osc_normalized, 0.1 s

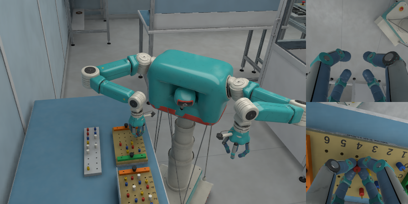R 339 -146 71, 0 0 -100, 100 9 0, 8, tips 0 -11 124, 11 0 124, 0 11 124, -11 0 124. L 418 353 243, 1 0 -100, 0 -100 0, 32, tips 0 22 123, 22 0 123, 0 -23 124, -23 0 123. Base. Camera 1323 415 1045, -74 -36 -56, -46 89 4

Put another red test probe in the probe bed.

[-0.005, 0.003, -0.025, 0.000, 0.000, 0.000, 1.00, 0.000, 0.000, 0.000, 0.000, 0.000, 0.000, 0.000, 0.000, 0.000, 0.000, 0.000, 0.000, 0.000, 0.000, 0.000, 0.000, 0.000, 0.000, 0.49, 0.000, 0.000, 0.000, 0.000, 0.000, 0.000, 0.000, 0.000, 0.000, 0.000, 0.000, 0.000, 0.000, 0.000, 0.000]
